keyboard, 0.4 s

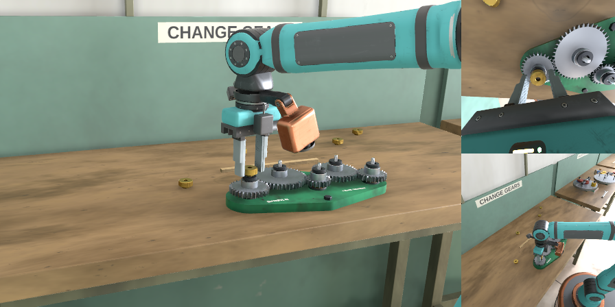R 45 330 952, 0 100 0, 79 0 61, 40. Base. Camera 408, 1 30 95, 100 -2 0

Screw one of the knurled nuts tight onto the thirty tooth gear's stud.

> e28 x40
